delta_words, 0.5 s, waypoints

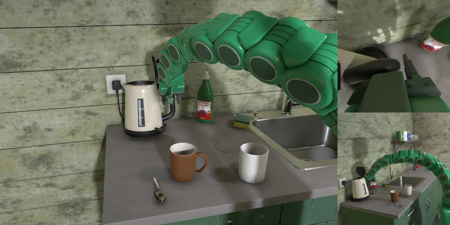R 3 336 1036, -3 78 62, 99 -5 11, 50. Camera 466, -1 35 94, 100 2 0

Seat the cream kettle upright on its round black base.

R right 4 up 4 near 11 tipaway 0
